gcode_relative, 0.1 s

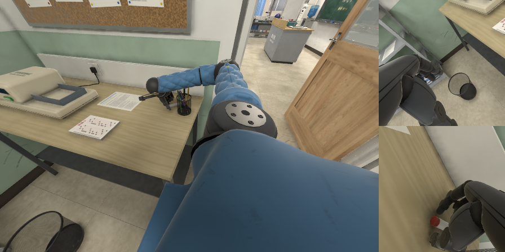R 422 -667 19, -24 -19 -95, 35 -93 10, 20, tips 16 21 123, 26 72 125, 6 44 75, -13 40 67. L 495 -46 238, 0 0 -100, -100 0 0, 96, tips 17 13 122, 29 -106 123, 6 -107 125, -18 -107 121. Camera 129 -82 443, 20 -71 -68, -96 -28 0

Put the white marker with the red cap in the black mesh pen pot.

T1 G91 G1 X0.0 Y0.0 Z0.0 A0.0 B0.0 C0.0 S15.4
T1 M100 (thumb) 0.0 3.0 -1.0
T1 M100 (index) 0.0 -3.0 -1.0
